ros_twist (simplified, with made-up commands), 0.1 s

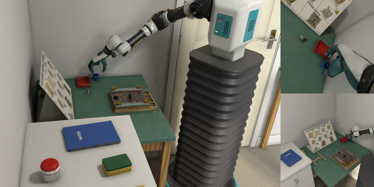R 304 -686 90, -10 -13 -99, 82 -58 -1, 51, tips 15 14 124, 24 80 126, 7 79 125, -10 40 66, -22 39 60. Base. Camera 1473 763 978, -64 -59 -49, -70 71 6

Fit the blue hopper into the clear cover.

twist: {linear: {x: -0.042, y: -0.115, z: -0.040}, angular: {x: -0.09, y: 0.02, z: 0.20}}
gripper: {position: 0.051}
thumb: {thumb_x: 0.000, thumb_y: 0.000, thumb_z: 0.000}
index: {index_x: 0.000, index_y: 0.000, index_z: 0.000}
middle: {middle_x: 0.000, middle_y: 0.000, middle_z: 0.000}
ring: {ring_x: 0.000, ring_y: 0.000, ring_z: 0.000}
little: {little_x: 0.000, little_y: 0.000, little_z: 0.000}
cmd_vel: {linear: {x: 0.000, y: 0.000}, angular: {z: 0.00}}
